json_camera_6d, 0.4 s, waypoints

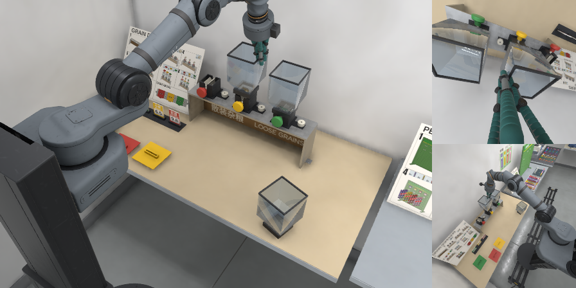R 163 -303 1432, 15 50 85, -87 47 -12, 9. Base. Camera 1164, -1 -72 -69
{"arm": {"position": [0.163, -0.303, 1.432], "rotation": [0.467, 0.724, -0.508, -0.871, 0.474, -0.125], "gripper": 0.009}, "base": [0.000, 0.000, 0.000]}

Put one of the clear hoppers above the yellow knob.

{"arm": {"position": [0.163, -0.290, 1.443], "rotation": [0.465, 0.731, -0.499, -0.874, 0.469, -0.127], "gripper": 0.000}, "base": [0.000, 0.000, 0.000]}
